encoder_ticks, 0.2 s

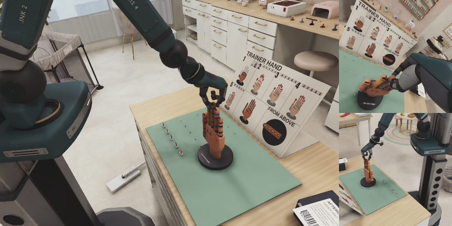R joints -11 27 123 -8 7, 560 116 252, 0 8 -100, 100 9 1, 4, tips 13 32 124, 16 60 125, 7 44 65. Torso joints 718. Base. Camera 465 -512 685, -7 81 -58, 99 0 -12
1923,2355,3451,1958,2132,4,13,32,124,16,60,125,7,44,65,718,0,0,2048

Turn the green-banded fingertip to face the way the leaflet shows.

1931,2353,3470,1930,2272,0,19,46,120,18,44,120,7,44,63,718,0,0,2048
